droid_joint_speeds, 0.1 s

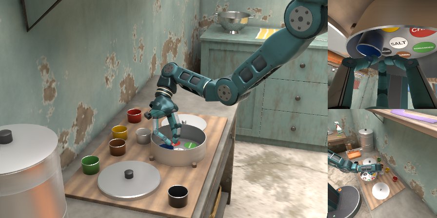R joints 9 34 60 47 -104 139, 470 42 79, -55 27 -79, -55 -82 11, 6, tips 0 -20 151, 12 7 149, -1 1 150. Torso joints 670. Base. Camera -213 1035 758, 53 -73 -42, -81 -59 -1

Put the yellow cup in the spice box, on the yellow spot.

[0.05, -0.12, 0.70, 0.03, 0.16, 0.32, 0.92, 0.000, -0.004, 0.012, 0.025, 0.017, 0.016, -0.071, 0.041, 0.013, 0.000, 0.000, 0.000, 0.00]
